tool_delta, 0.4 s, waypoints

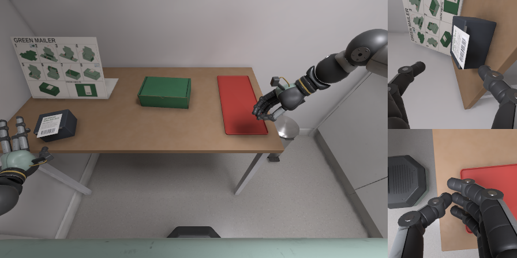R 246 436 405, -57 82 3, 3 -2 100, 0, tips 0 -9 145, 23 3 146, 0 6 147, -23 3 146. L -574 489 321, -31 22 93, 8 97 -21, 75, tips 0 46 146, 23 -103 129, 0 -46 147, -23 -103 129. Base. Head 0 52. Camera 1407, 0 79 61, 100 0 0

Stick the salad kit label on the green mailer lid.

R500500500500500500500t500503499i500500500m500496499r500500500 L499507510501500500479t500491500i500500500m500512500r500500500 B500500500
